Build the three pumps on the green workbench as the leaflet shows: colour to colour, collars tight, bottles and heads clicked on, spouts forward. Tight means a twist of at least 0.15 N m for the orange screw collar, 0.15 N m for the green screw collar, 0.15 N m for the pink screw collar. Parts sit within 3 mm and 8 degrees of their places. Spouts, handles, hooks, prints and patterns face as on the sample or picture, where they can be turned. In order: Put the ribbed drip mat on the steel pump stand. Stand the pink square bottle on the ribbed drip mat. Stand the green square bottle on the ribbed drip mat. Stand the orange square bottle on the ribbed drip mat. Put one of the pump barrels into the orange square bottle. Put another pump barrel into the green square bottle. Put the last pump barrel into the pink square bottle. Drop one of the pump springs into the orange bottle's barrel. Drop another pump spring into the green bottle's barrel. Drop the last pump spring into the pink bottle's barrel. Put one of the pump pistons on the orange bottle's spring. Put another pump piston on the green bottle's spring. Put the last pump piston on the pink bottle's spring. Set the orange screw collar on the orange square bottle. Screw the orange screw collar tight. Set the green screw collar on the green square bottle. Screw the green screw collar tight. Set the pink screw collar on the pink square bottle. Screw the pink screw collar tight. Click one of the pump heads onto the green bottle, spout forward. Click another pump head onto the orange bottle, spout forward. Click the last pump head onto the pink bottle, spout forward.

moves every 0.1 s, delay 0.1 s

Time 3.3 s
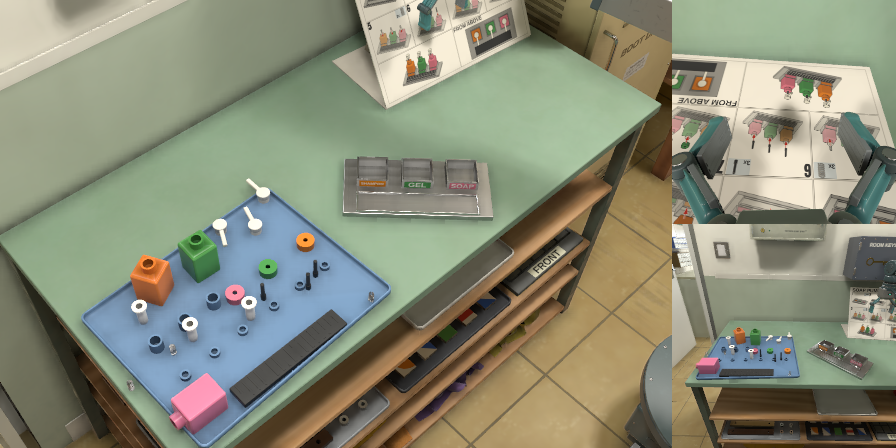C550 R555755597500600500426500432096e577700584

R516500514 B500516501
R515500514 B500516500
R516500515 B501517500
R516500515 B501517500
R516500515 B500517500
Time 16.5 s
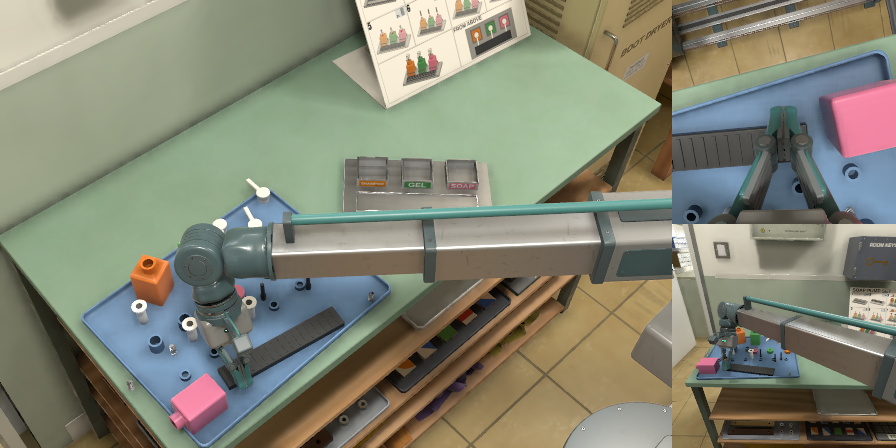C550 R466785411519592465411500454002e481731431

R505496508506522503510
R506496508506523502500
R506496508506523502507
R506496508506523501500
R506496508507523501505
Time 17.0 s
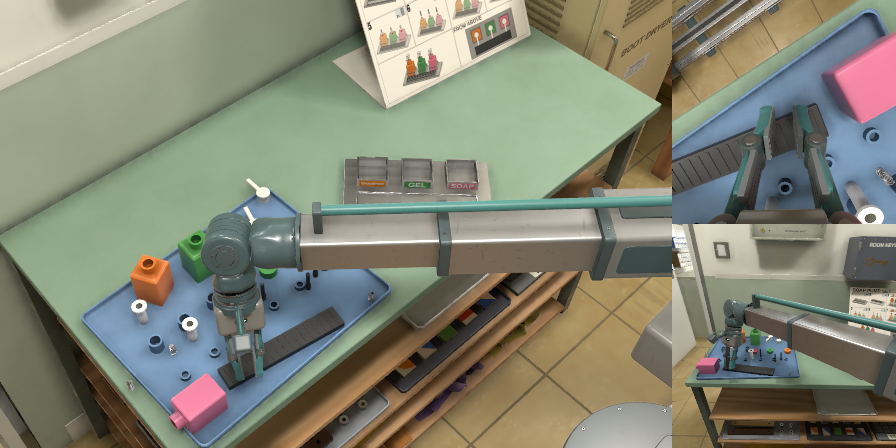C550 R468784414506594468402500481020e490729432

R506496508507523500500
R506496508507523500505
R506496508506523499500
R506496508506522499504
R507497509506522498500
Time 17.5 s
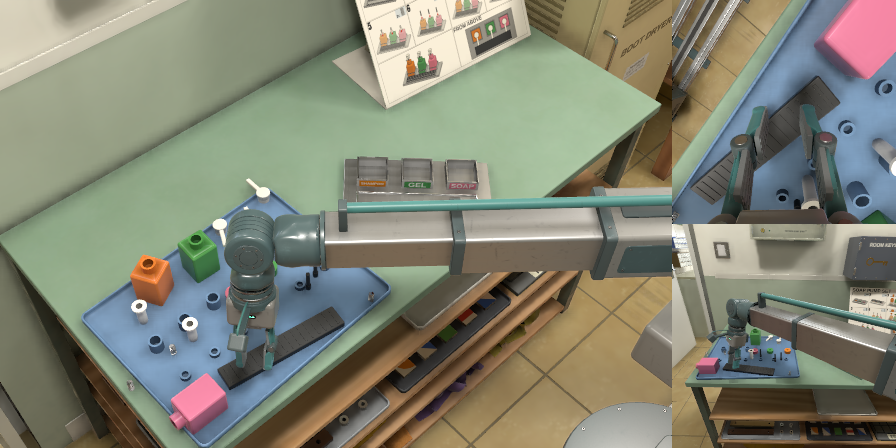C550 R471782417497597477401500515030e498726431

R507497509506523498505
R507497509506523498500
R507496508506523497505
R507496508506522497500
R506496508506523497505
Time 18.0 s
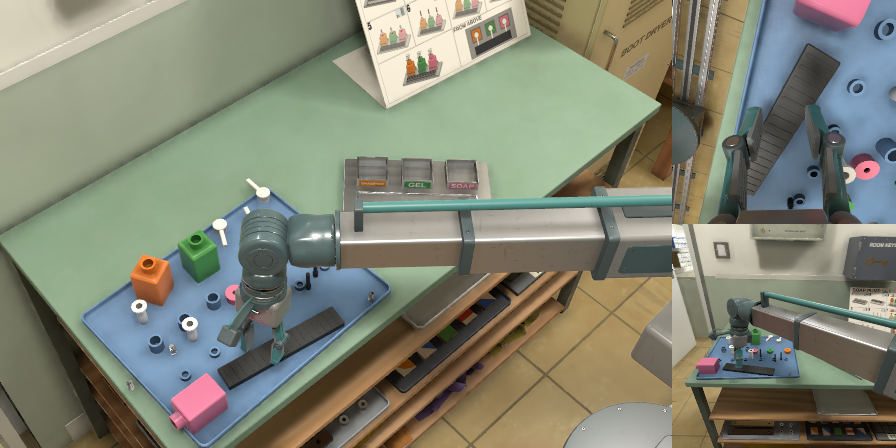C550 R474781421494599487411501546044e502724429

R506496508506523496500
R507496508505523496505
R507496508505522495500
R507498507504521495500
R505502506503517496500
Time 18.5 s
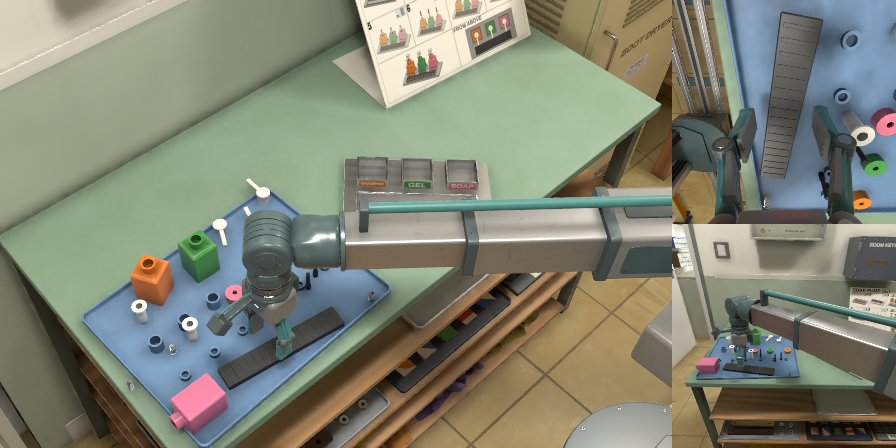C550 R476779424497600496431500573053e503722427

R504507504502512498500
hold
R501504501
hold
hold
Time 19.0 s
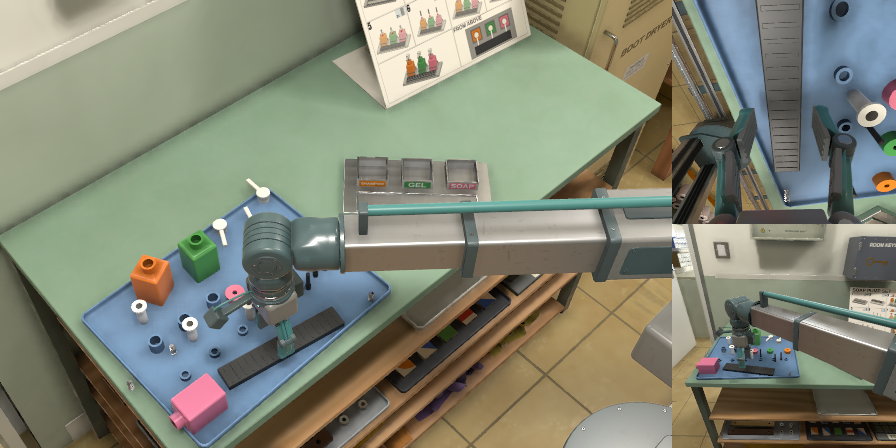C550 R478780426500600500445500583053e503723427

hold
R499508499
R498516499
R498522499
R498522499
R499516499
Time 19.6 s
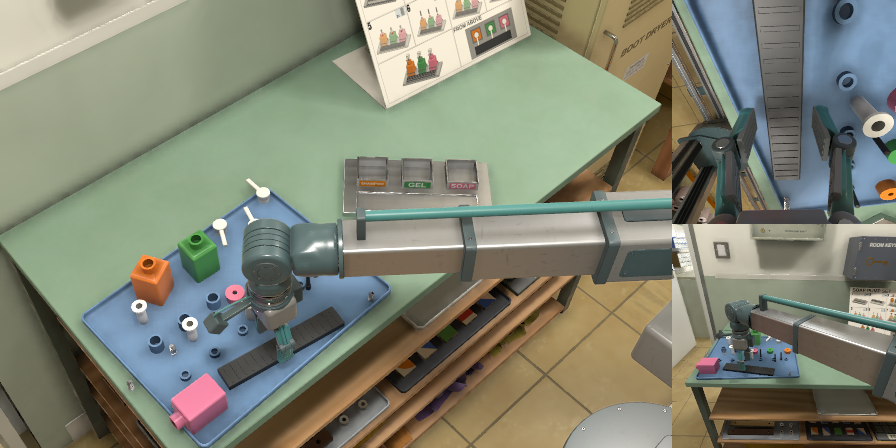C550 R477786426500600500444500583053e503728427

R499510499
R500505500
hold
hold
R500500500500500499481
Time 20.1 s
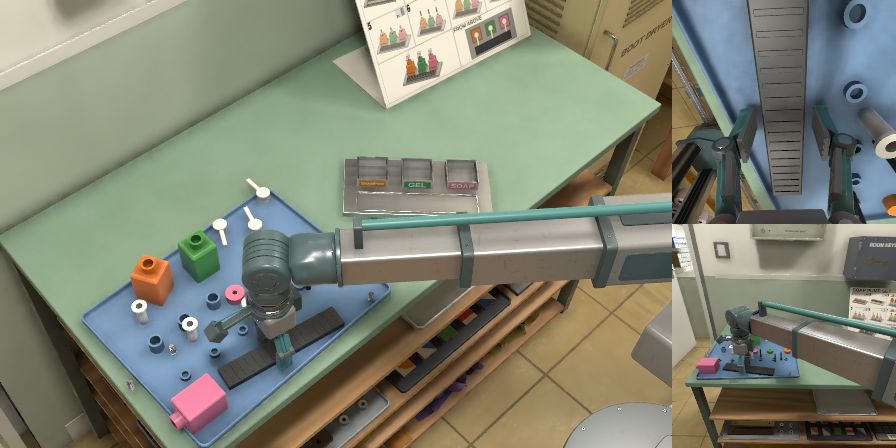C550 R477789426499600500444500583053e503731427

hold
hold
hold
hold
hold
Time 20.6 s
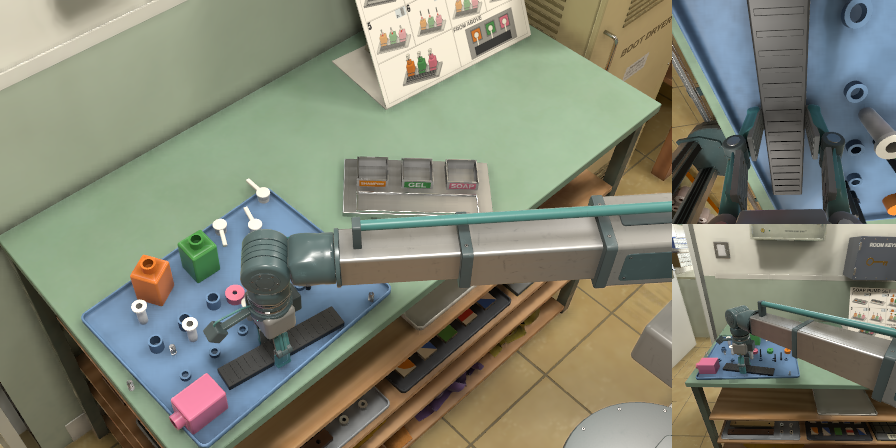C550 R477789426500600500444501583040e502731427

R500494501500500500492
R501483501
R507472509500502500500
R518467523500506500500
R528468538500509500500
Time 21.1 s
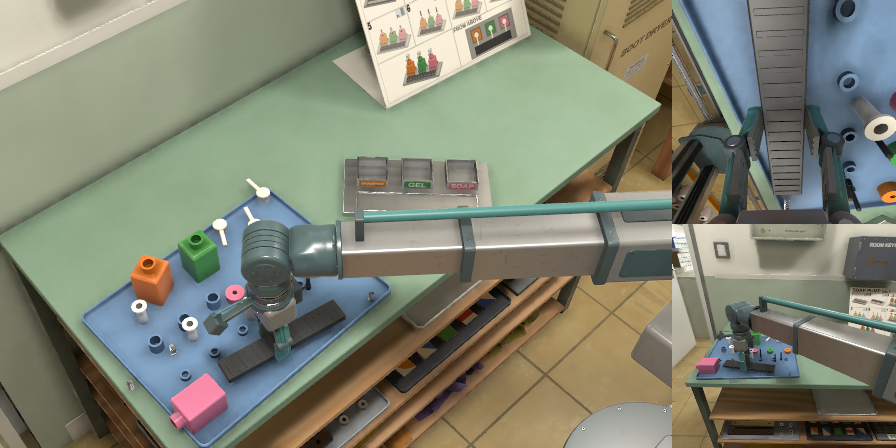C550 R479782428500600500446500584039e504724429

R535473547500511500500
R538477551501511500500
R540481552501512500500
R541485553501512500500
R541487554500512500500
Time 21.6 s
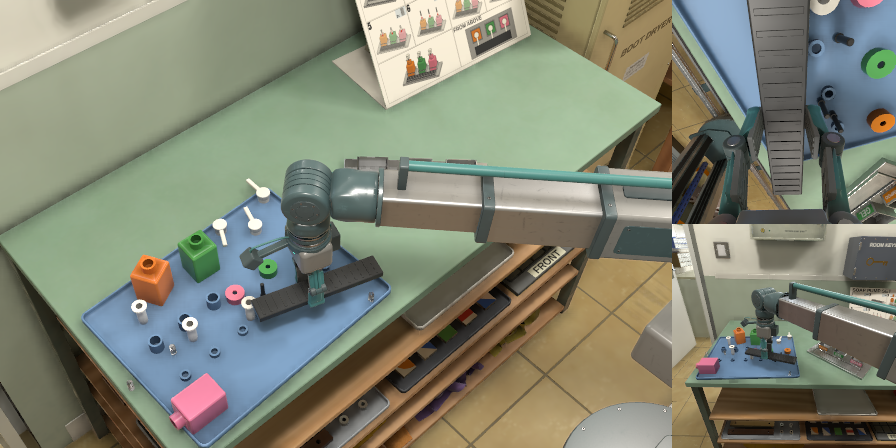C550 R493773447500600500459500591039e517717443

R541491555500512500500
R541494555500512500500
R541497555501512499500
R541500555501512499500
R541503555501512499500
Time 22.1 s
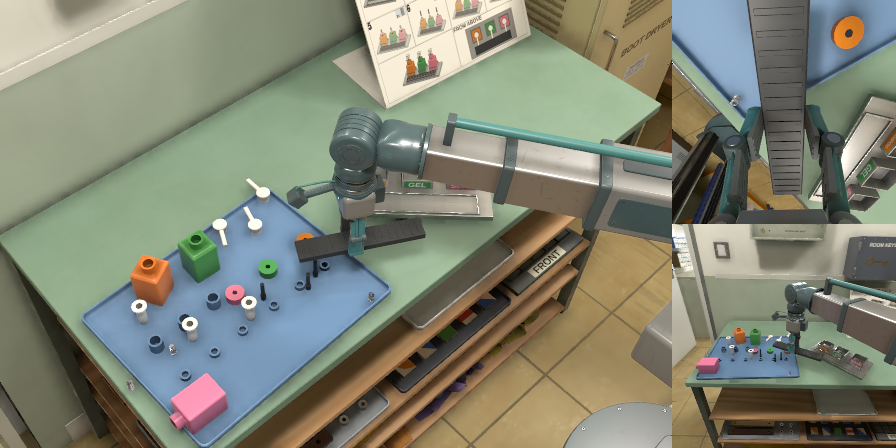C550 R510770470500600500476500597039e533714463

R541506554500512500500
R541509554500512500500
R541513554500512500500
R539516552501512500500
R536519548501511500500
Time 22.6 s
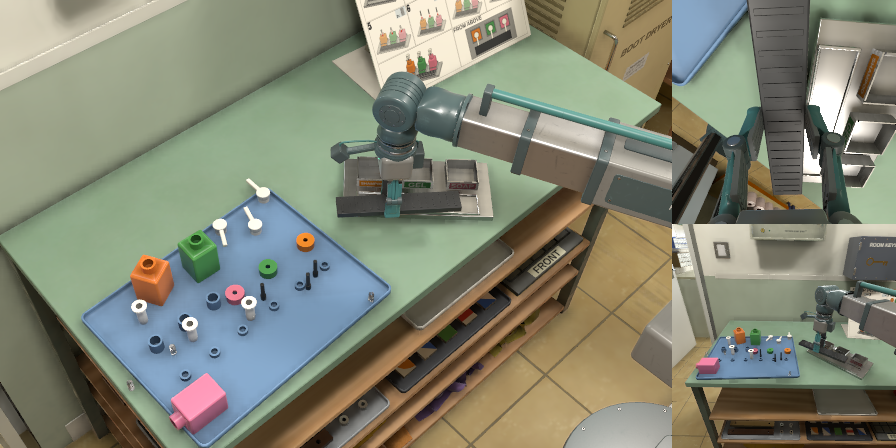C550 R528774493500600499494501600039e549717482

R528522537501509499500
R518525523
R508522510
hold
R501505501
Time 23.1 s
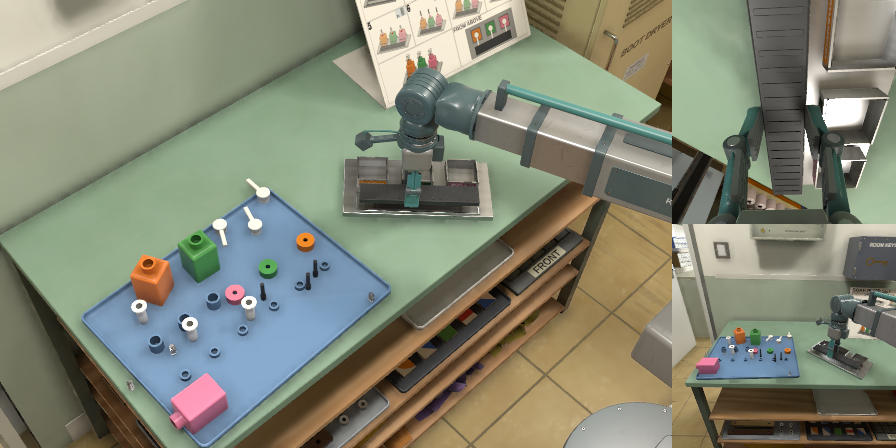C550 R537783505500600500503500600039e559724493

hold
R500500500
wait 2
R499503500500500501500
R499506500
R499508500
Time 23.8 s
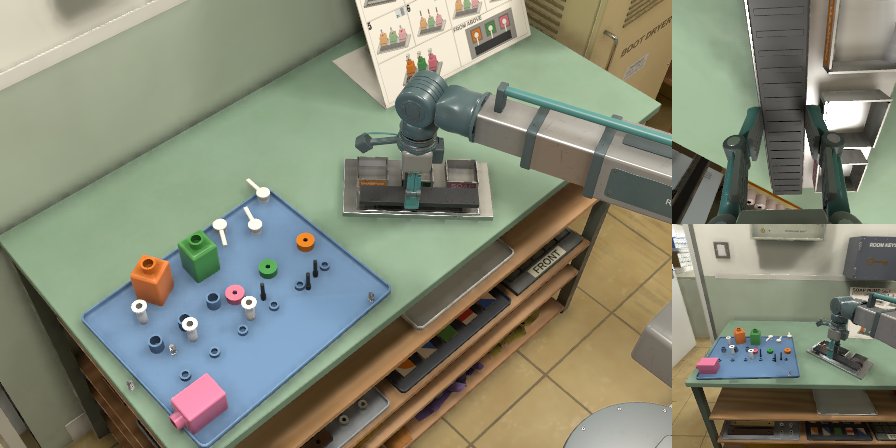C550 R537784505500600500503500600039e559726493

R499507500
R500507500
R500506499500499500500
hold
hold
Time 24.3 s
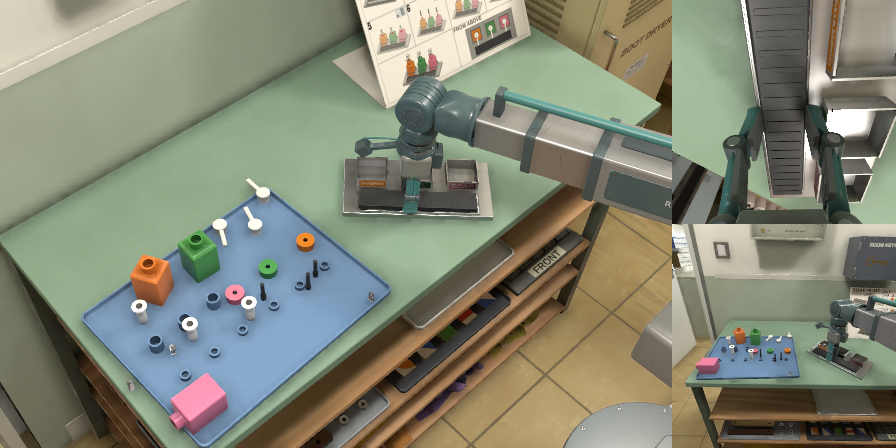C550 R536787505499600500503500600039e559728493

R500501500
hold
hold
R500501500500500501510
R500501500500500501508
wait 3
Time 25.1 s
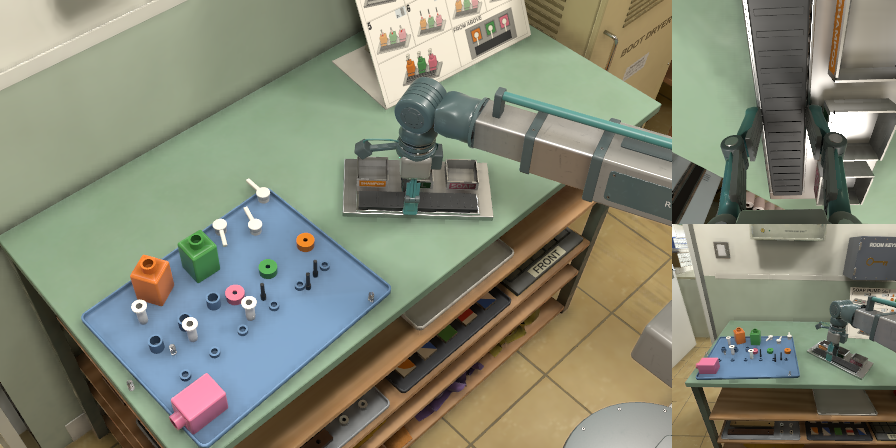C550 R536787505499600500502500600048e559729493

hold
R498495498
R495485494500499499500
R486478483500497498500
R474477469500494497500
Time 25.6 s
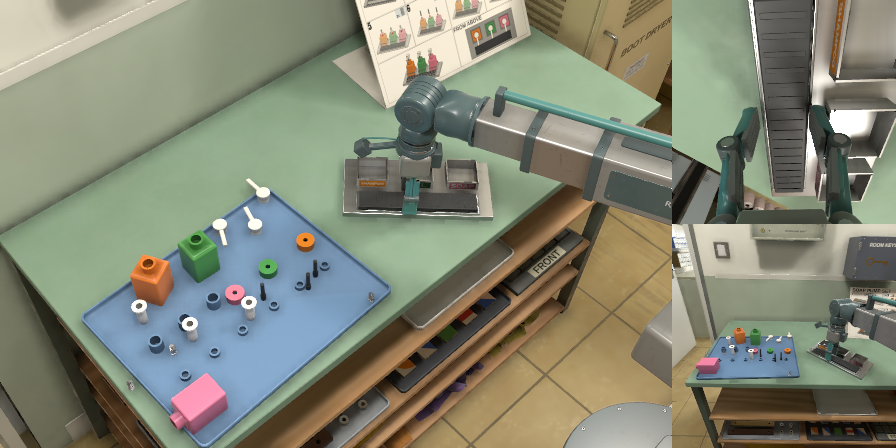C550 R535784503500600500501500600048e557726491

R464479457500492496503
R458481450500490495500
R457482448500490495504
R456483448500490495500
R457485447500490496500
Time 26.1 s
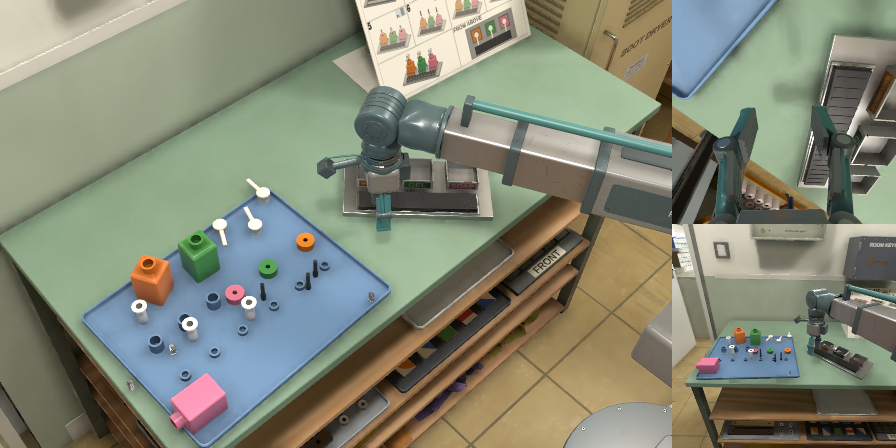C550 R520776486506600501489500599052e543720479

R456486447501490496500
R456487447501489496503
R455489447501489495500
R456491447501489495500
R456492446501490495500
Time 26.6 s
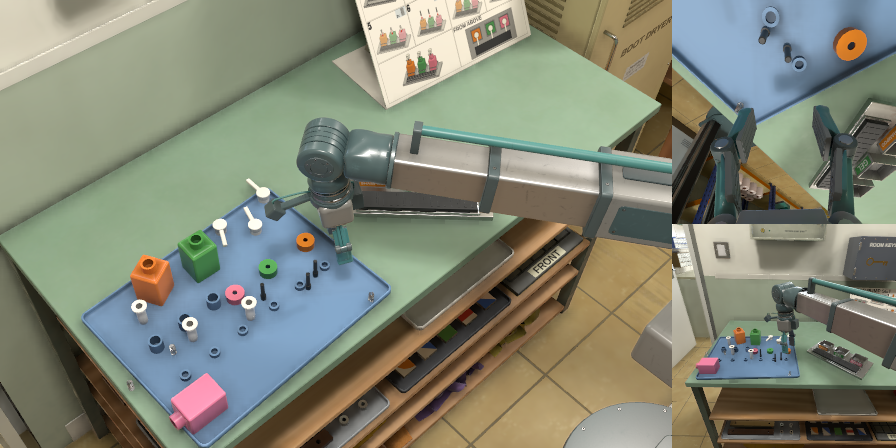C550 R502770463512599504474499597055e522715459

R456493446501490496503
R455495446501490496500
R455496446501490496500
R455498446501489495500
R455499446502489495503
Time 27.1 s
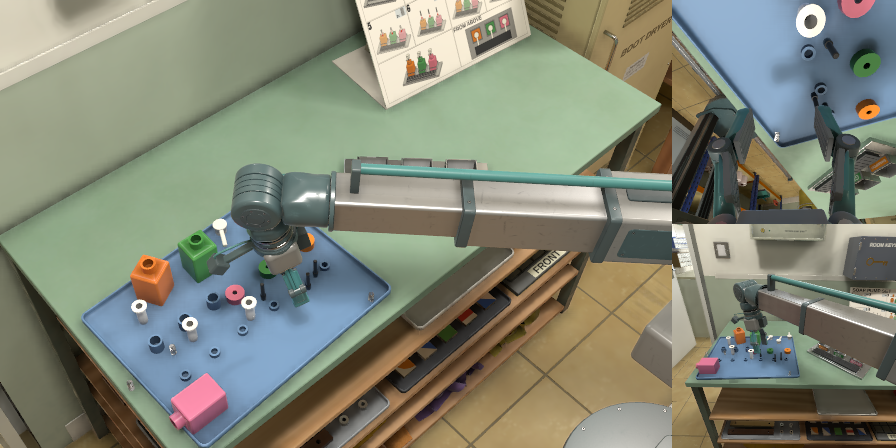C550 R481768438518598509459500591058e495713433

R455501447502489496500
R455503447502490496500
R456504447502490496500
R455506446502490496504
R455507446502490496500
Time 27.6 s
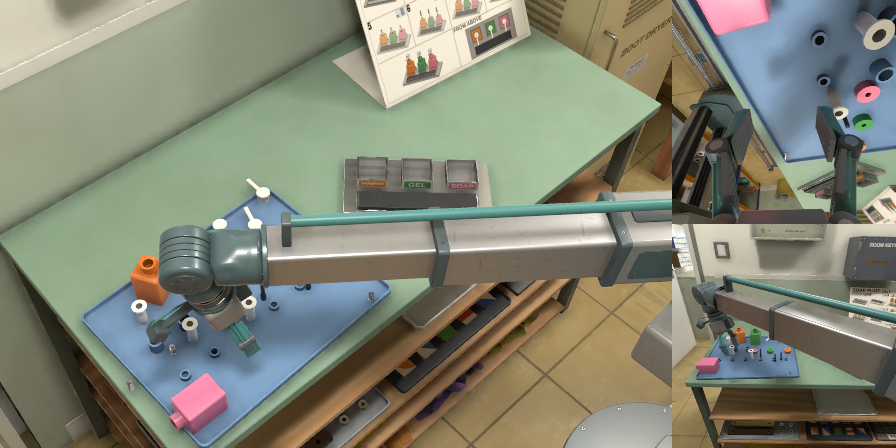C550 R462769416523596515445500584065e474715410

R455508447503490496500
R456509447503489497500
R462511454503491497500
R472513466502493498500
R484513480
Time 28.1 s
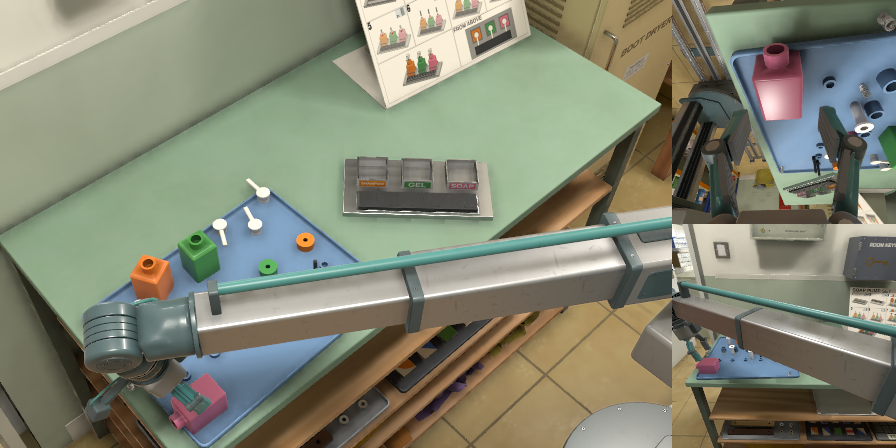C550 R446772397525594522435500576065e458718391

R493509492500498499500
R498504497
hold
hold
R502507502
R505514504
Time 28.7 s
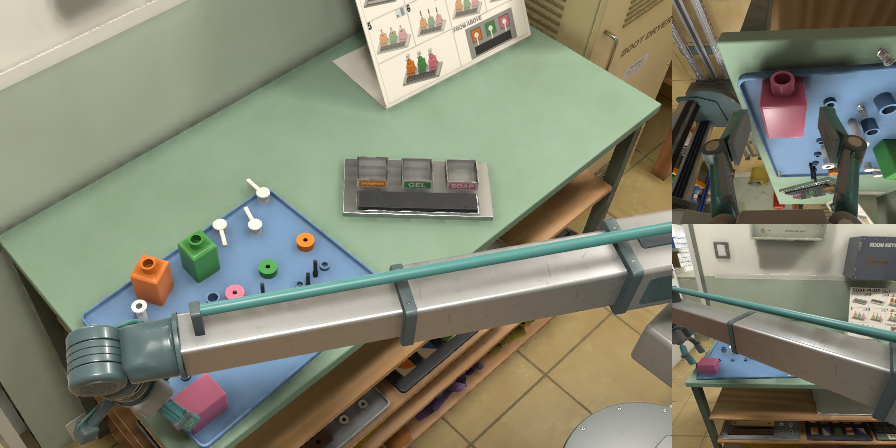C550 R443775393526594523433500574065e453722385

R507522506
R507526506
R507526506
R506523505
R504516504
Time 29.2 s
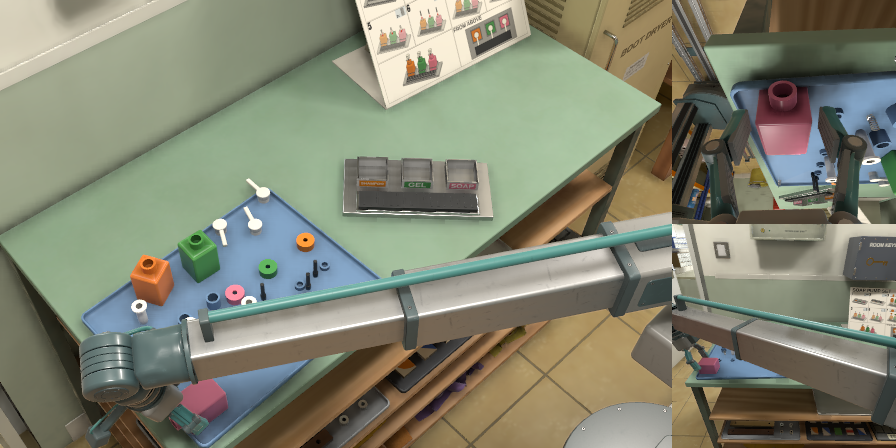C550 R446784395526594523433500574065e455729387

R503509503
hold
R501502501
R500501500500500500478
hold
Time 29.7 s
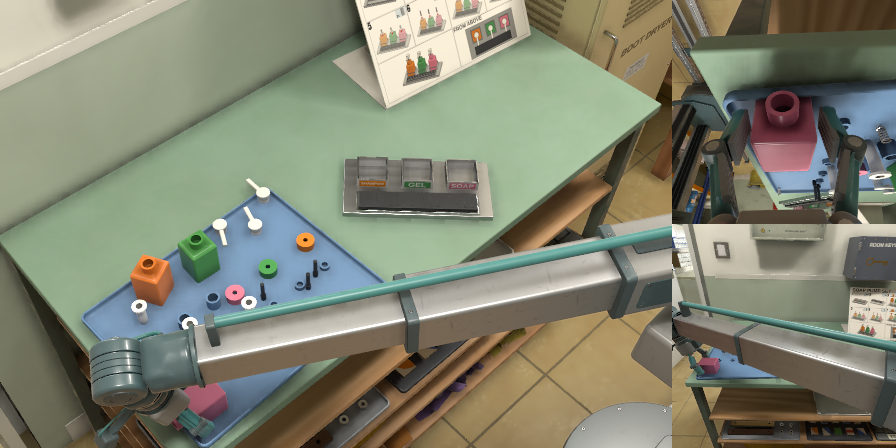C550 R447788396526594523433500574065e457733388

hold
hold
hold
hold
R500499500
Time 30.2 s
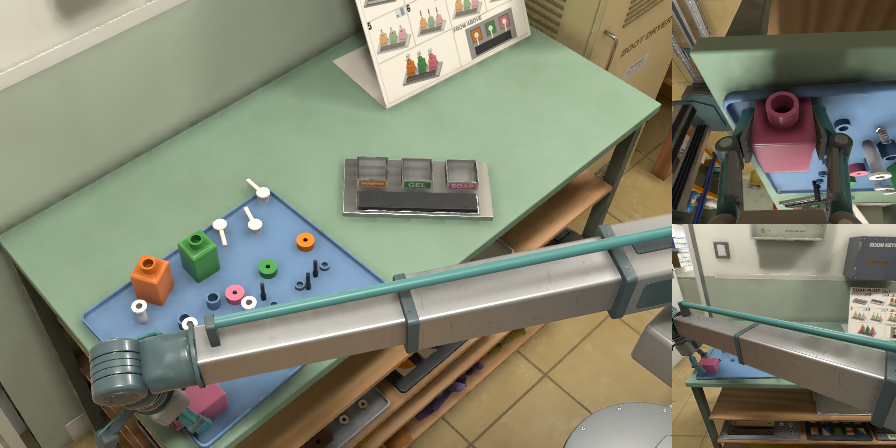C550 R447788396526594523433500574049e457733388

R502490502500499500492
R504482504500497500500
R511479512501490499500
R517482519501483498500
R522486525501479497500
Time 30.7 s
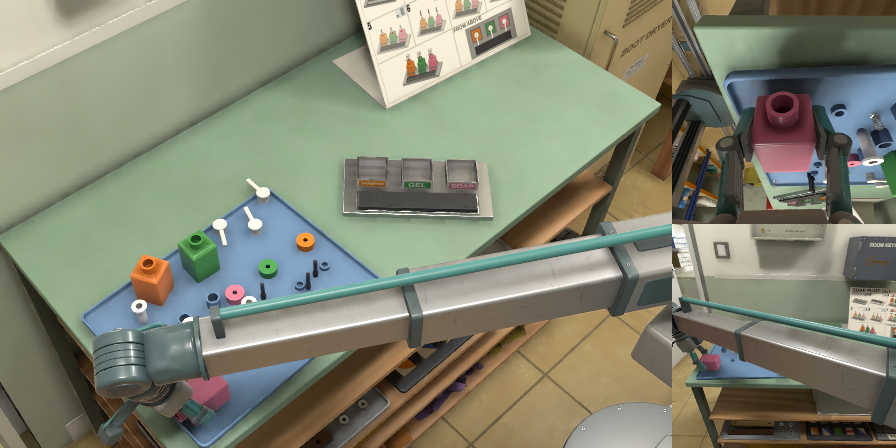C550 R449783399525594525428500569048e459729389

R524488527501477496500
R525489528502476496500
R526490528502476496500
R526490528502476496500
R526490528502476496500
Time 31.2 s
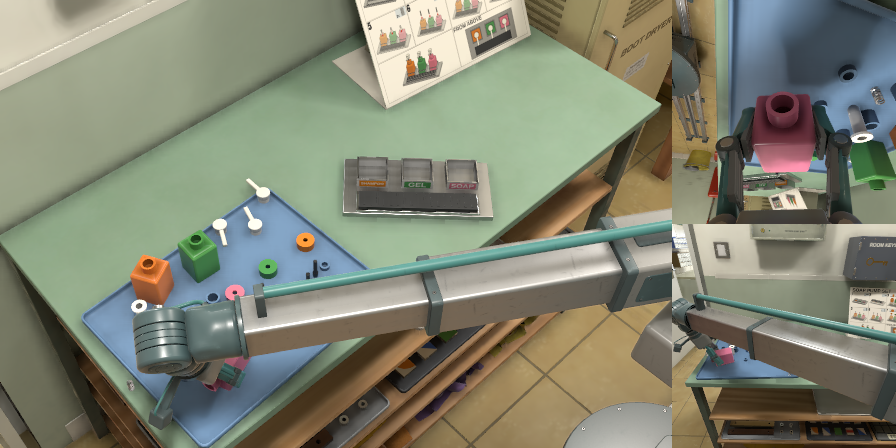C550 R459778410519592534409504542048e471725394

R525490527501476496500
R525490527501476496500
R525491528502477495500
R525491528503478493500
R525492528504478492500
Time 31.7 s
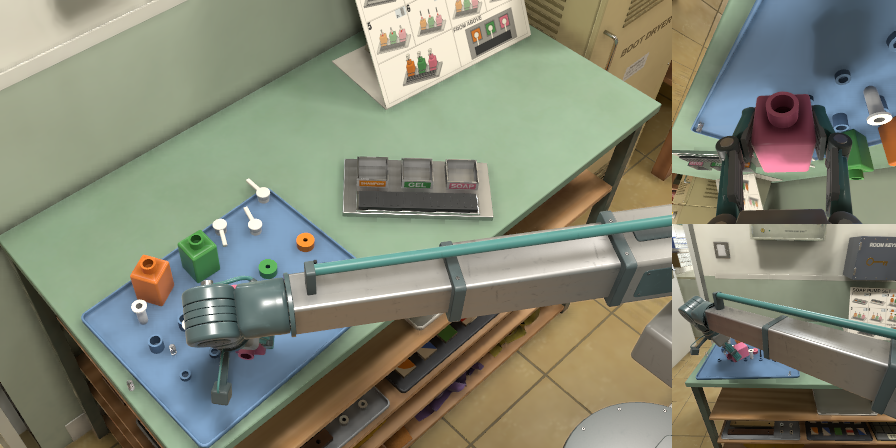C550 R471774423511590542401510505048e489722403

R525492527505478491500
R525493527505478491500
R525493526505478491500
R525493527505478490500
R525493527505478490500
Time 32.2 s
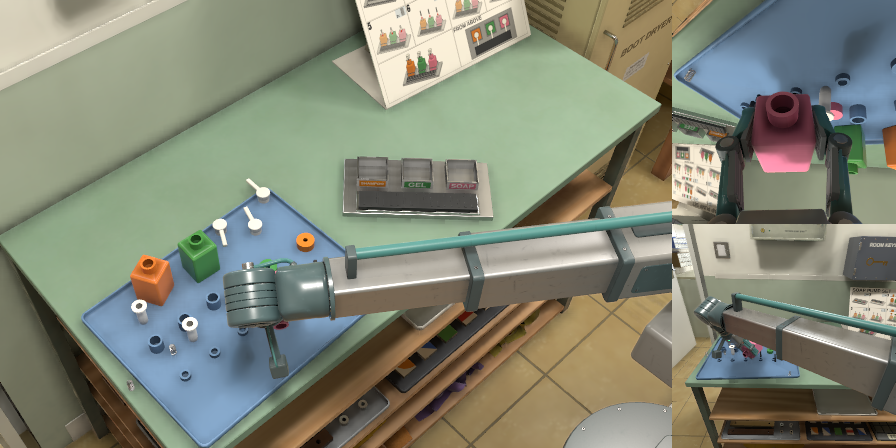C550 R481771434508585551406524475048e502722408

R524493527505479490500
R524494527505479491500
R525494527505479490500
R525495527505479490500
R525495526505480488500
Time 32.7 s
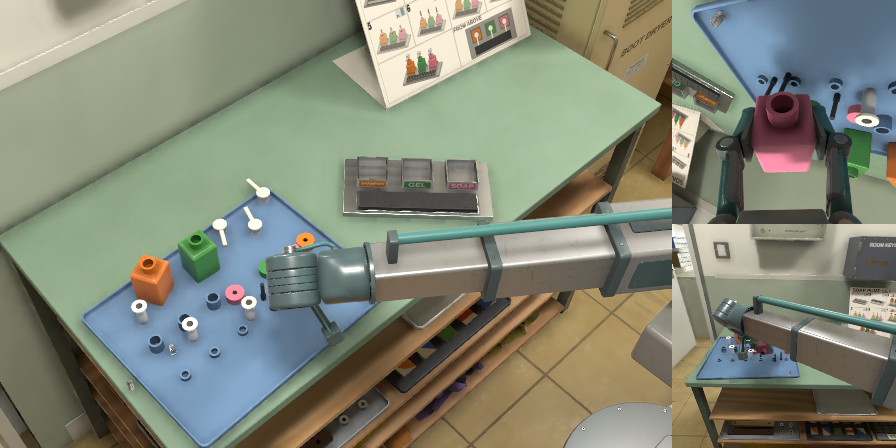C550 R492768446502581559423539450048e515722415

R524495526506481487500
R524496526506481486500
R524496526506482485500
R525496526507482485500
R524497526507482485500
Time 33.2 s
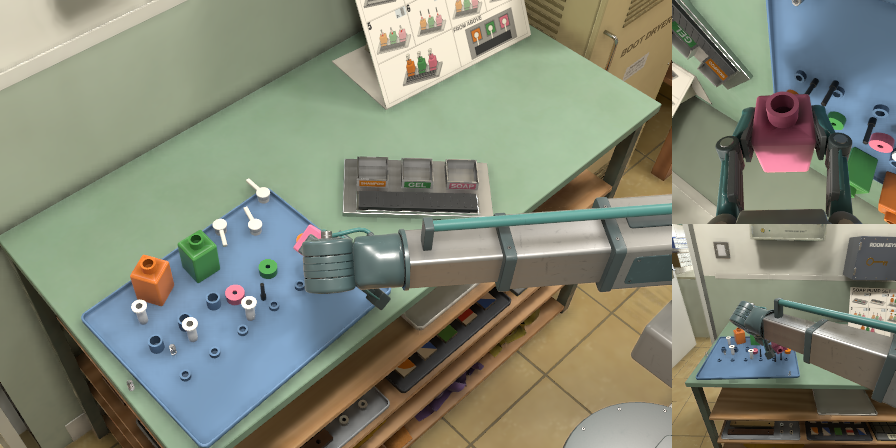C550 R502767457501575566449557436048e526723421

R524497527507482486500
R524497527506482486500
R524497526506482486500
R524497525506482485500
R524498525507483484500
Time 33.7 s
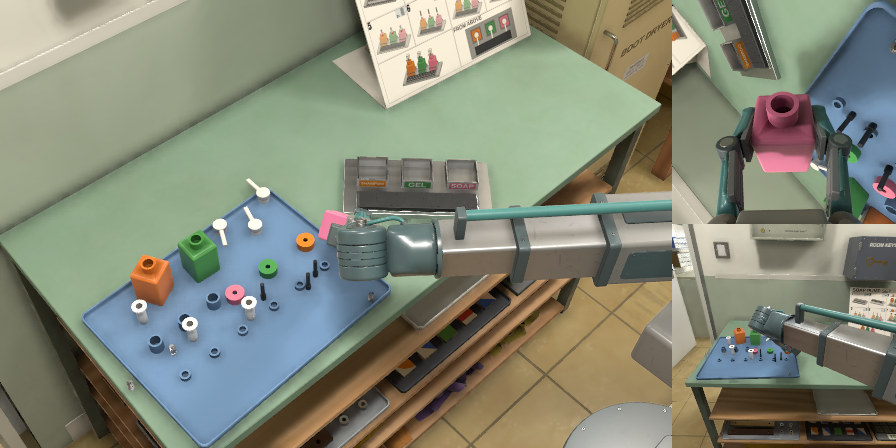C550 R511765467498570572477569432048e536725426

R524498526507484483500
R524498525507485483500
R524499525506486482500
R524499525506486481500
R524500525506486481500
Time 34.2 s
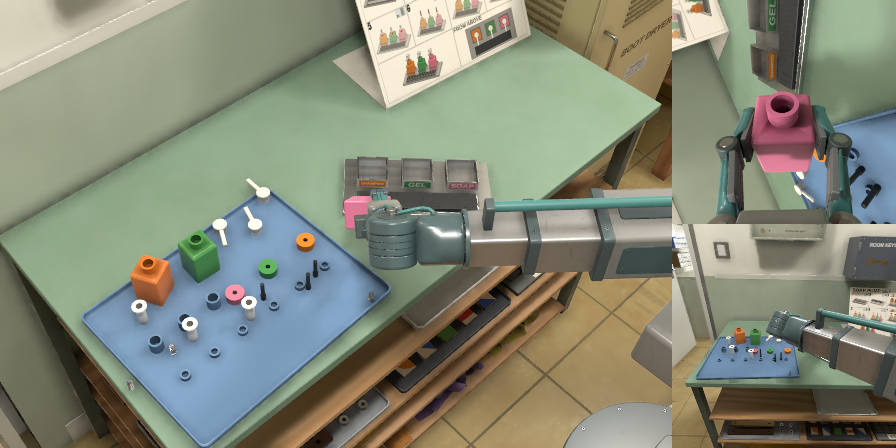C550 R522765479498563578514577438048e548728434

R524500525507486481500
R524500525507487481500
R523500525507487481500
R523500525506487481500
R523500525506487481500
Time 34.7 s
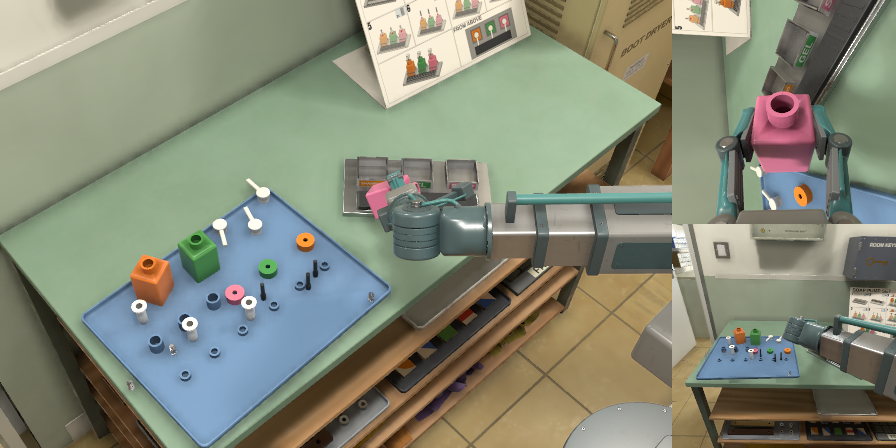C550 R531765488498556583543575450048e556730439

R523500525506487481500
R523501525506488481500
R523501525506489480500
R523502524505490479500
R523502524505491478500
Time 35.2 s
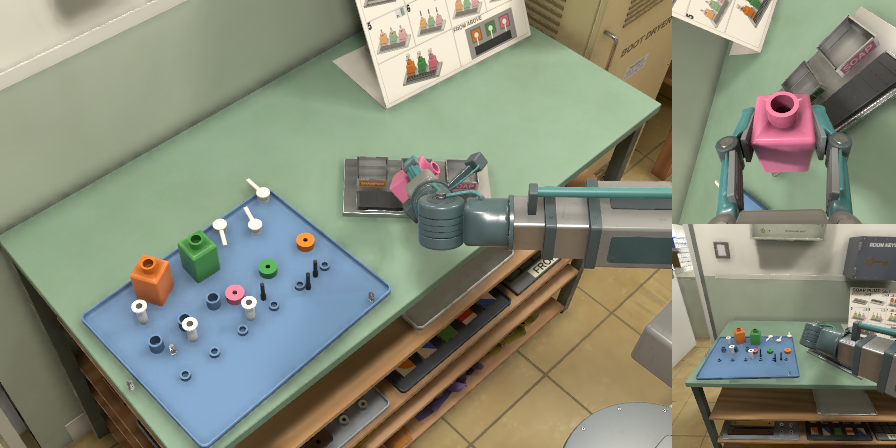C550 R542765500498549587573560468048e567734447

R523503524505491478500
R523503524505491478500
R523503523505491478500
R523503524505492478500
R523502524505492478500
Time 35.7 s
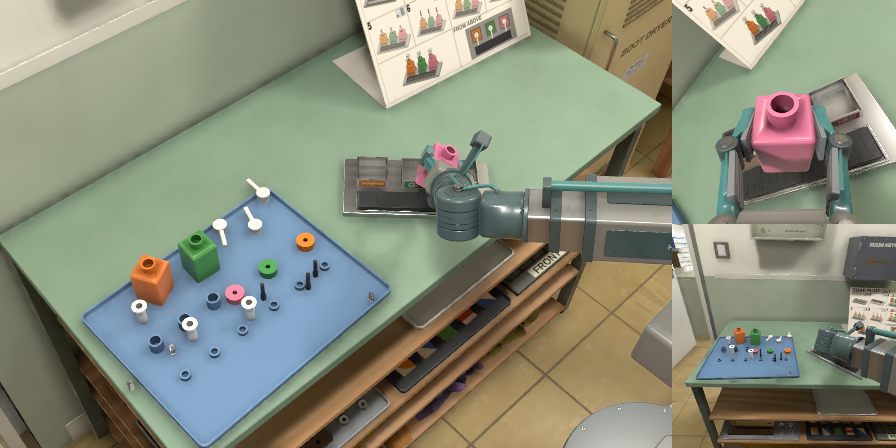C550 R551767510502542591592535482048e575738453

R523503524505492478500
R523503524505492478500
R522504523505492479500
R518508518504493483500
R512512512502495488500
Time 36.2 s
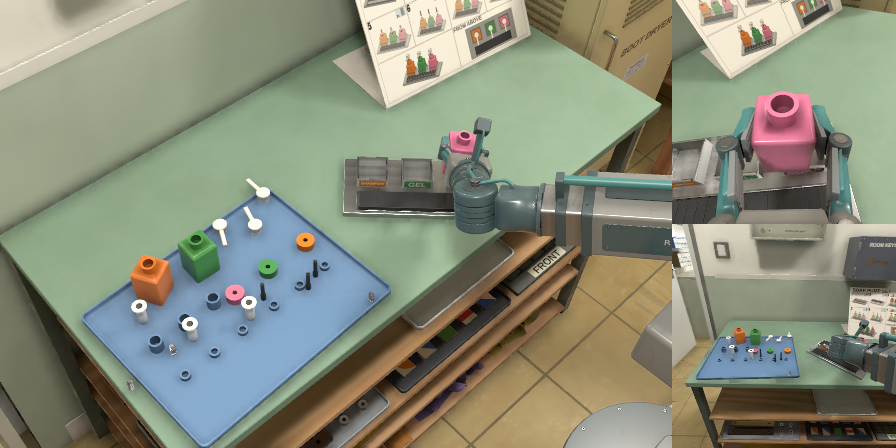C550 R561768520503535594600506495048e582743460

R506510506
hold
R501502501500500499500
hold
hold
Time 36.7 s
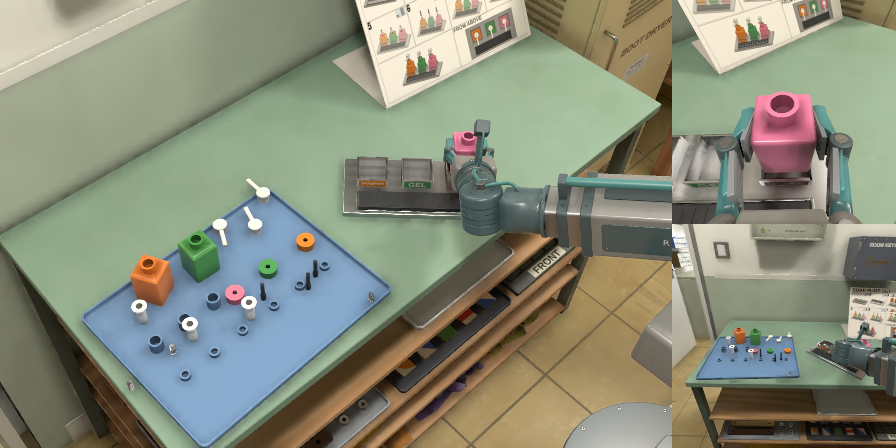C550 R562771522503534594600500497049e584745461

hold
R500504499
R499508499500499501500
R499512499
R500514500
R500515500
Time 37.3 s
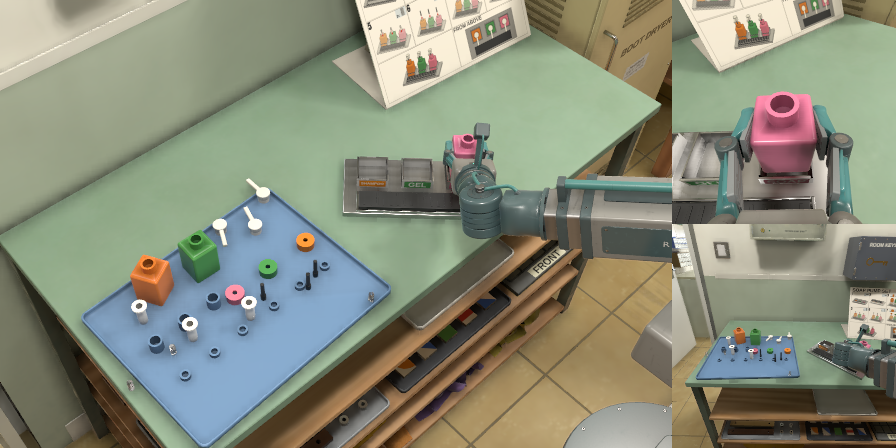C550 R562773521502534594600500498049e584747460

R500516500
R500515500
R500514500
R500512500
R500514500
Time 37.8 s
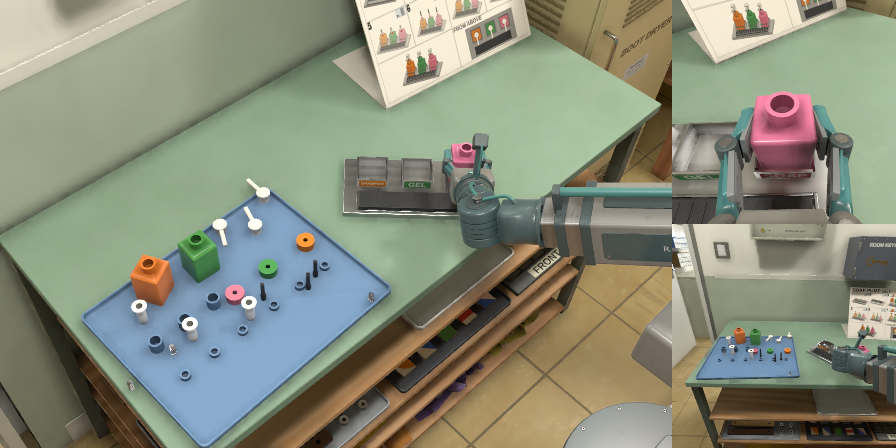C550 R562778521502533594600501498050e584751460

R500513500
hold
hold
R500509500
R500505500
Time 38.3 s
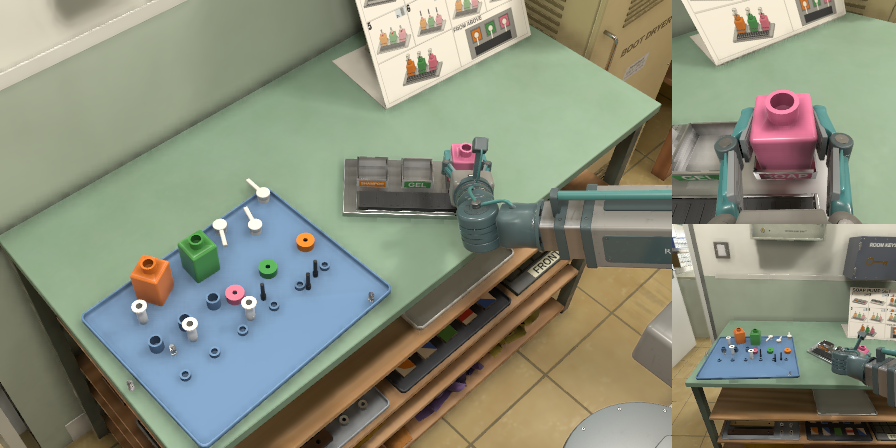C550 R562779521502530595600501498050e583753460

R500502500
R500498500
hold
hold
R500498500
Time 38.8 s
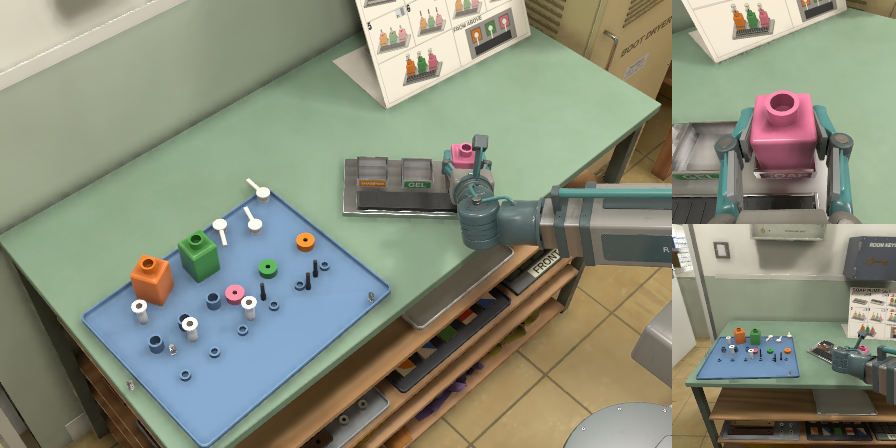C550 R562779521502533594600500498050e584751461

hold
hold
R500498500499500500511
hold
hold
hold
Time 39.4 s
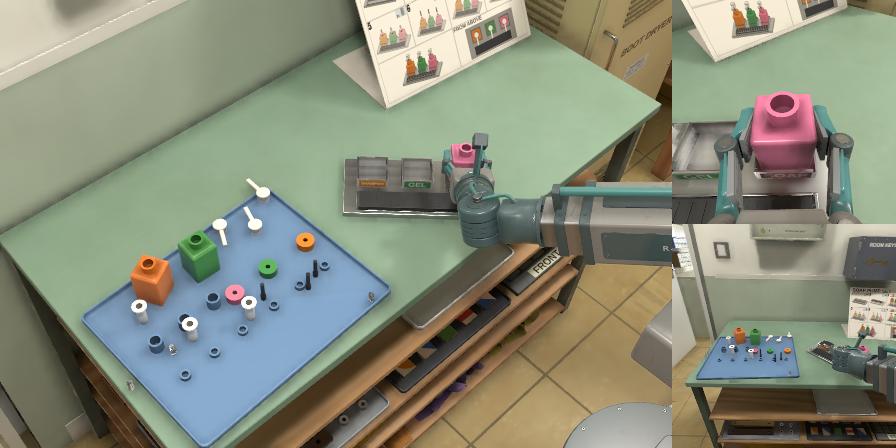C550 R562778521502534594600500498057e584750461

hold
hold
R500495496
R500487491
R499474482
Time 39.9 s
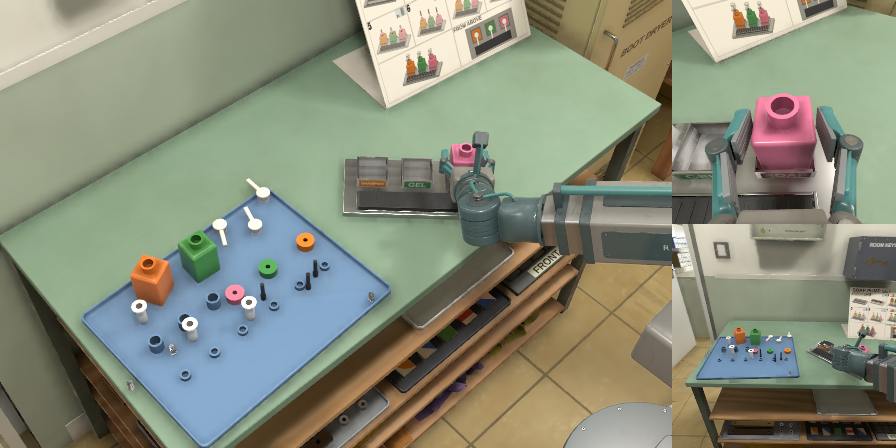C550 R562777521502535594600500498061e584750461

R498464474
R497468477501501500500
R498480485
hold
R499498499500500500500
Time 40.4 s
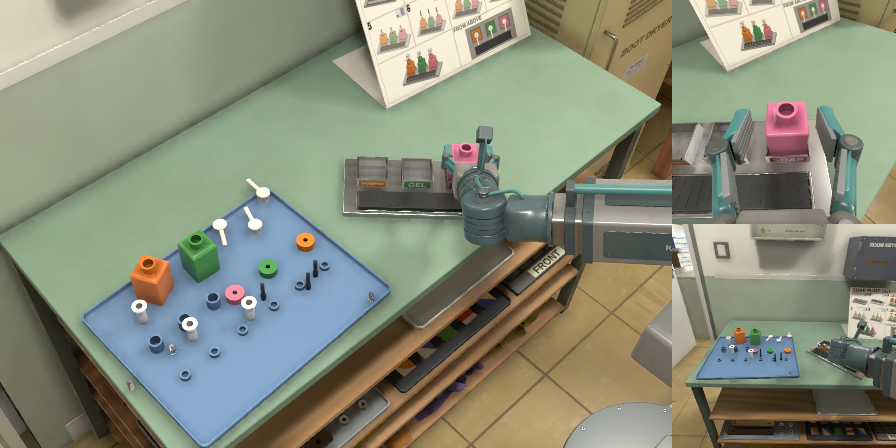C550 R561766513502534594600500497061e584741454

hold
hold
R490494499498499500500
R479489497496497500500
R461490490491494500500
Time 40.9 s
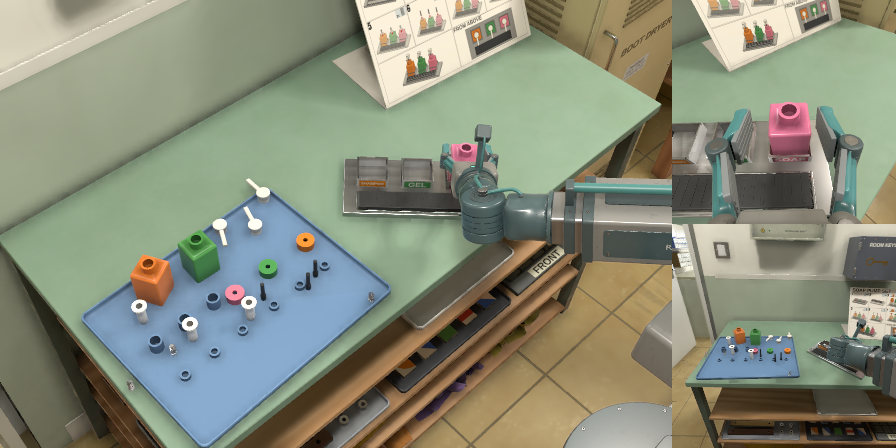C550 R559764512501536593600500498061e582739454

R448495483486491499500
R438499477482489499500
R435500475481488498500
R434500475480488498500
R434500475480488497503
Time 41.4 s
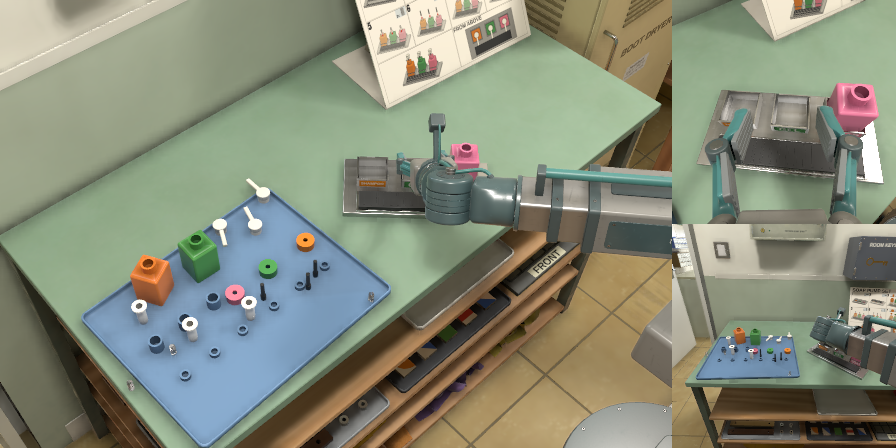C550 R534763504490557581599500513061e565729453

R433501475480488497500
R434501475481488496500
R434500475481488496500
R435500474481488495500
R435500474481488494500
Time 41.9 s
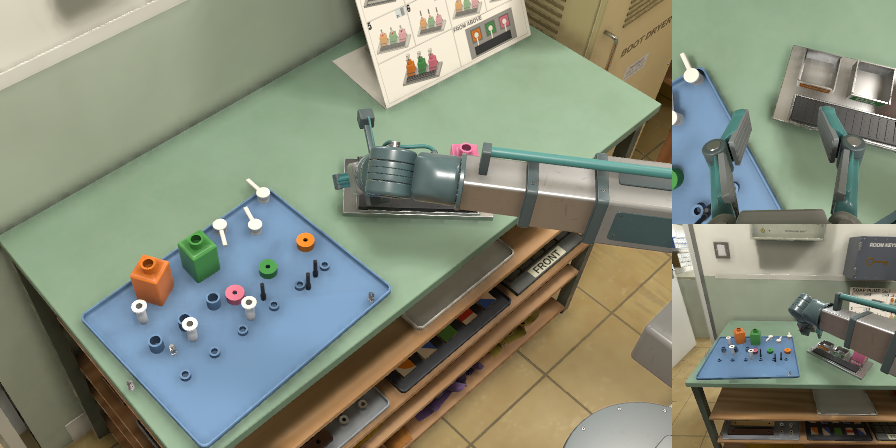C550 R506763493482578560596500530064e541719455

R435501474481488493500
R434500475481488493500
R434500475482488492500
R435500475482488492500
R435500474482488491503
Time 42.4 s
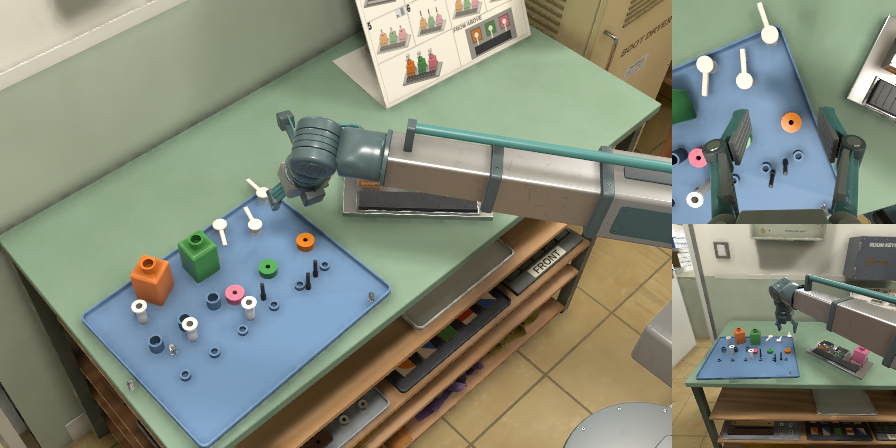C550 R482764484483592536590499544064e519713458

R435499474483488491500
R436499474483488490500
R436499474484488489500
R439500476484488489500
R451504481487491491500
